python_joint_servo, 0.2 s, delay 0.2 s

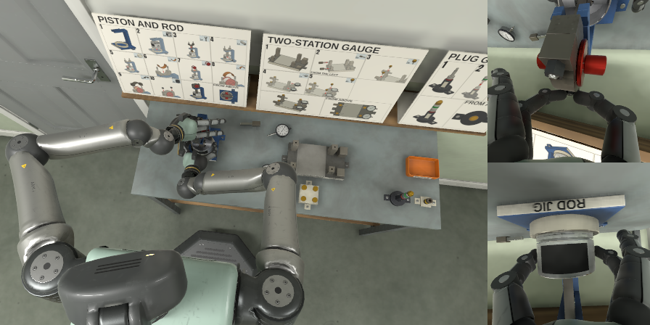R joints 64 5 -121 87 -5 -82 36, 561 59 57, 87 0 -50, 0 100 0, 77, tips 0 -52 145, 23 78 145, 0 43 145, -23 77 145. L joints 75 40 -91 115 -45 -45 40, 599 53 216, 65 -29 -70, 27 95 -15, 8, tips 0 15 128, 23 -92 138, 0 -10 132, -23 -92 137. Torso joints 849. Base. Camera 156 -157 1307, 27 3 -96, 12 -99 0
right.servo_j([1.116, 0.079, -2.119, 1.526, -0.092, -1.429, 0.636])
right.gripper.move(0.077)
right.move_thumb(0.000, -0.052, 0.145)
right.move_index(0.023, 0.078, 0.145)
right.move_middle(0.000, 0.043, 0.145)
right.move_ring(-0.023, 0.077, 0.145)
left.servo_j([1.306, 0.700, -1.585, 2.006, -0.780, -0.793, 0.705])
left.gripper.move(0.008)
left.move_thumb(0.000, 0.015, 0.128)
left.move_index(0.023, -0.092, 0.138)
left.move_middle(0.000, -0.010, 0.132)
left.move_ring(-0.023, -0.092, 0.137)
torso.move(0.849)
base.move(0.000, 0.000, 0.000)

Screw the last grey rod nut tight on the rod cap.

right.servo_j([1.116, 0.079, -2.119, 1.527, -0.092, -1.431, 0.636])
right.gripper.move(0.062)
right.move_thumb(0.000, -0.038, 0.144)
right.move_middle(0.000, 0.023, 0.142)
right.move_ring(-0.023, 0.078, 0.145)
left.servo_j([1.305, 0.700, -1.587, 2.001, -0.774, -0.790, 0.698])
left.gripper.move(0.010)
left.move_thumb(0.000, 0.016, 0.128)
left.move_index(0.023, -0.096, 0.135)
left.move_middle(0.000, -0.011, 0.132)
left.move_ring(-0.023, -0.093, 0.137)
